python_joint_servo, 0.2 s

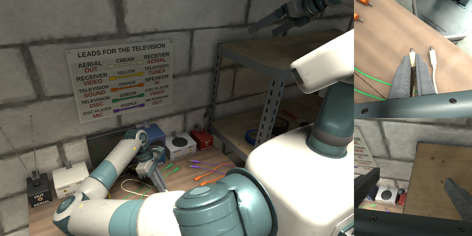R joints 3 126 33 120 105 -53 -127, 551 -330 621, 79 14 -59, 7 -99 -14, 128. L joints 52 31 -61 96 -97 95 -78, 526 103 25, -30 -29 -91, -71 71 0, 11. Torso joints 811. Base. Camera -127 425 817, 74 -43 -52, -48 -87 3
right.servo_j([0.045, 2.192, 0.571, 2.097, 1.832, -0.925, -2.223])
right.gripper.move(0.128)
left.servo_j([0.905, 0.539, -1.060, 1.680, -1.696, 1.654, -1.356])
left.gripper.move(0.011)
torso.move(0.811)
base.move(0.000, 0.000, 0.000)

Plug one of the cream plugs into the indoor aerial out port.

left.servo_j([0.937, 0.568, -1.016, 1.751, -1.657, 1.672, -1.206])
left.gripper.move(0.000)
